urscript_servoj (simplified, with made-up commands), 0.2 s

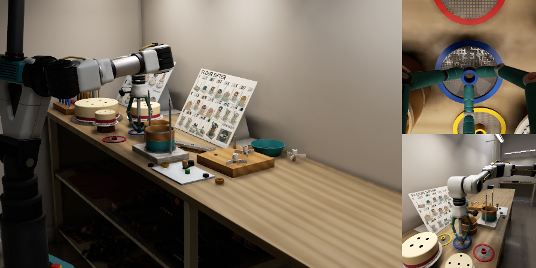R joints 104 15 -103 89 96 -79 31, 641 35 31, 0 0 -100, 75 67 0, 18, tips 0 -15 199, 14 8 199, -13 7 199. Torso joints 249. Base. Camera -1084 -1694 674, 75 60 -26, 63 -78 0
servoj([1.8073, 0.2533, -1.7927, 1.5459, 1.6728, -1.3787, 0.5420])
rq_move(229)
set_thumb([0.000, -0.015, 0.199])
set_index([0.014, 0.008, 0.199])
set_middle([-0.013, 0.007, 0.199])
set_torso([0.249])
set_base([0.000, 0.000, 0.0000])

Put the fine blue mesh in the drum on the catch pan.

servoj([1.8909, 0.2646, -1.7461, 1.5544, 1.7508, -1.4509, 0.5328])
rq_move(250)
set_thumb([0.000, -0.005, 0.196])
set_index([0.002, 0.000, 0.194])
set_middle([0.000, 0.000, 0.194])
